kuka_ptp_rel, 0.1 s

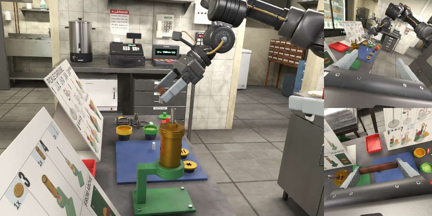R joints 116 43 -115 124 -72 -33 -3, 589 -305 247, 69 -10 -71, -14 -99 0, 99. L joints 47 44 -29 127 -50 15 -97, 447 83 329, 7 -99 -15, -99 -8 8, 110. Torso joints 795. Camera 836 415 431, -31 -91 -29, -95 31 5

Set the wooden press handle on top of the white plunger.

R: PTP_REL {A1 1.50, A2 -3.98, A3 -0.53, A4 -1.08, A5 -0.10, A6 1.91, A7 2.98}
R: GRIP(88.9)
L: PTP_REL {A1 0.00, A2 -0.05, A3 -0.05, A4 0.01, A5 -0.01, A6 -0.07, A7 -0.03}
